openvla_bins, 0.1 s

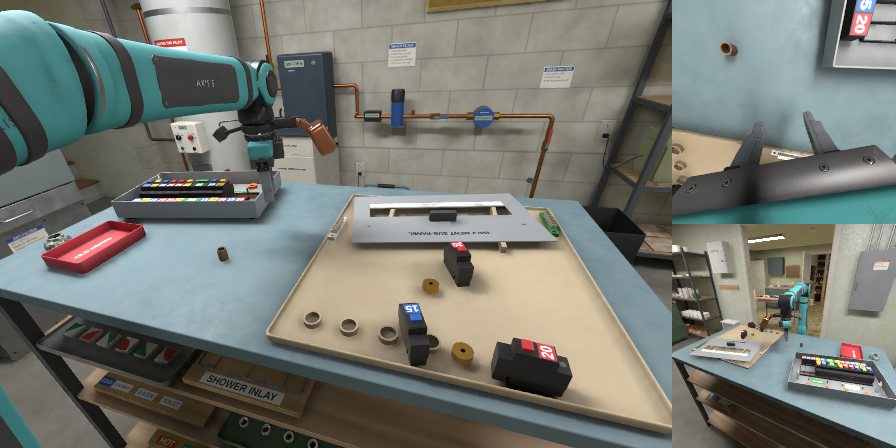R -153 -75 703, 5 87 49, -15 -48 87, 53. Base. Camera 1268, -6 -87 -49

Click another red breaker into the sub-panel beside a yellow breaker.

142 134 115 127 118 123 123 128 128 128
